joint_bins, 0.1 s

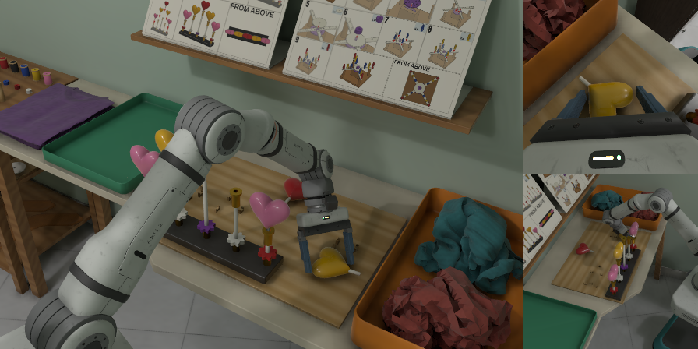R joints -5 45 86 -33 70 -45, 621 -61 818, -22 -53 -82, -92 39 0, 93. Torso joints 391. Base. Camera -91 -639 1685, 54 62 -57, 77 -64 2

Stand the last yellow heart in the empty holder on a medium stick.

128 129 128 128 128 129 215 128 128 128 128
